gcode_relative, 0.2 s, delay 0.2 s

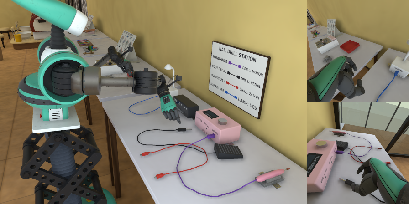R 549 -144 72, 40 -15 -90, -36 -93 -1, 20, tips 15 23 124, 15 71 125, 7 44 74, -10 41 66, -21 39 59. L 473 346 172, 39 -17 -91, -43 -90 -2, 16, tips 17 -25 106, 17 -69 107, 6 -43 74, -10 -40 66, -22 -39 60. Base. Camera -4 -1155 686, 35 84 -41, 92 -39 -1

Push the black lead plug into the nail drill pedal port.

T1 G91 G1 X0.9 Y-0.1 Z-4.1 A-0.3 B-0.2 C-0.2 S19.1
T2 G91 G1 X0.0 Y0.0 Z0.0 A0.0 B0.0 C0.0 S16.7
